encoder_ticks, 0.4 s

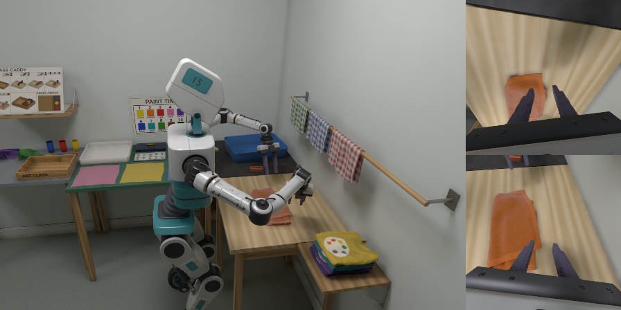R joints 72 44 -69 88 -86 72 147, 552 -141 103, 14 49 -86, 95 -31 -2, 48. L joints 93 49 -97 93 105 -67 145, 521 171 108, 9 -38 -92, 97 25 -1, 49. Torso joints 314. Base. Camera -33 -1416 1024, 18 88 -44, 98 -18 2
2862,2553,1266,3050,1064,2867,3724,48,3107,2607,950,3106,3246,1291,3700,49,314,0,0,2048

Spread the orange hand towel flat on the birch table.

2859,2491,1267,2948,1110,2903,3611,43,3059,2610,946,3094,3275,1351,3644,46,314,0,0,2048
